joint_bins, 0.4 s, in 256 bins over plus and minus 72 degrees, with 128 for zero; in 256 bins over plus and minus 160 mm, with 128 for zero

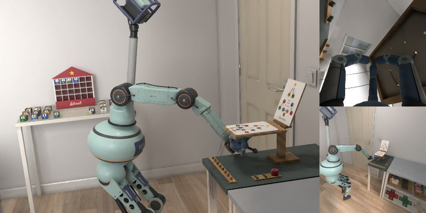R joints 1 78 55 -121 96 146, 668 -222 920, 33 -86 39, -15 36 92, 14, tips 0 -15 132, 12 8 133, -13 9 133. Torso joints 248. Base. Camera 901 -1901 1517, -34 91 -24, 94 34 -7

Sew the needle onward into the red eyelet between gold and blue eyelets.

130 126 130 122 131 128 22 128 129 128 128 127 128 129 127 129 128 128 128 128
